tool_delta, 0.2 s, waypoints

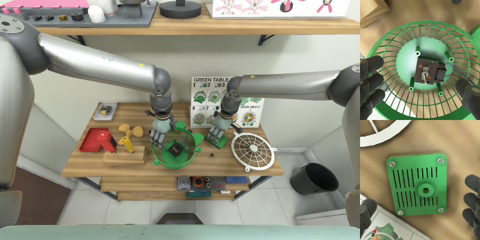R 212 626 428, -1 100 1, -70 0 -72, 106, tips 0 -63 145, 23 61 147, 0 61 147, -23 61 147. L -67 547 356, -1 100 0, 59 1 80, 87, tips 0 52 144, 23 -51 146, 0 -52 146, -23 -51 146. Base. Head 0 50. Camera 695, 0 77 64, 100 0 0

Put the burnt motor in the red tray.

R500500500500500500501t500500500i500500500m500501500r500500500 L478522526499500509501t500500500i500499500m500500500r500500500 B500500500
